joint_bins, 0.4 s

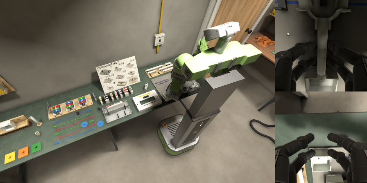R joints 15 -24 96 33 131 133 -68, 473 -304 980, 0 0 -100, -100 -7 0, 24, tips 18 -20 146, 18 20 146, -18 21 147, -18 -20 147. L joints -47 -32 62 78 52 -137 13, 304 -42 896, 0 0 -100, -7 100 0, 22, tips 19 20 146, 18 -19 147, -18 -19 146, -18 19 147. Torso joints 775. Base. Camera -531 752 2161, 56 -20 -80, -34 -94 -1

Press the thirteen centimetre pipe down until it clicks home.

128 128 128 128 128 128 128 50 128 128 128 128 128 128 128 128 128 128 128 128 128 129 121 129 122 137 122 51 128 128 128 128 128 128 128 128 128 128 128 128 128 128 128 128
